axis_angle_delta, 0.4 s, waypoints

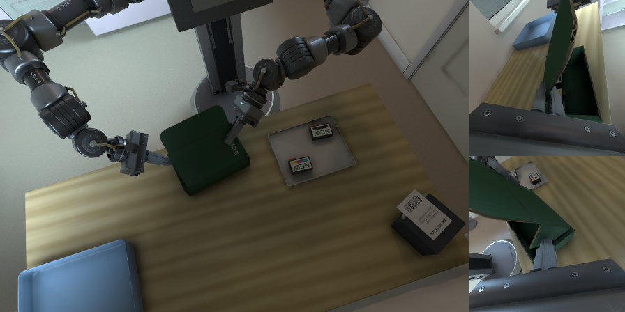R 590 -326 129, 22 67 -71, 95 -32 0, 0. L 589 -139 144, 44 -75 -49, -81 -10 -58, 7. Base. Camera 945 -166 872, -38 4 -92, 31 95 -9

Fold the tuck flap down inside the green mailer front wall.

right position: 0.8 1.3 6.4; rotation: -0.05 -0.04 -1.00 6.6
left position: -1.5 -0.2 -1.8; rotation: 0.19 -0.98 -0.02 14.2; gripper: 0.0
base: 0.0 0.0 0.0
